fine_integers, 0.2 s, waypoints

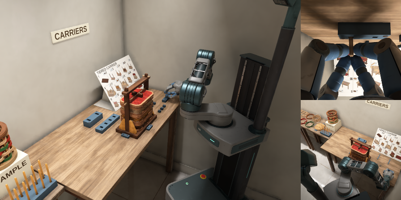R 74 -532 856, 48 -66 -58, 81 9 57, 9, tips 0 -16 158, 19 0 158, 0 11 159, -11 0 159. Base. Camera 899 775 1646, -41 -77 -49, -89 45 2
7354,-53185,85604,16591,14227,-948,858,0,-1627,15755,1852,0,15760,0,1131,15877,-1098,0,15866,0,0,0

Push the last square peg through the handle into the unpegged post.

7351,-53192,85994,16594,14264,-880,0,0,-1027,15555,952,0,15460,0,231,15377,-298,0,15366,-1,0,0
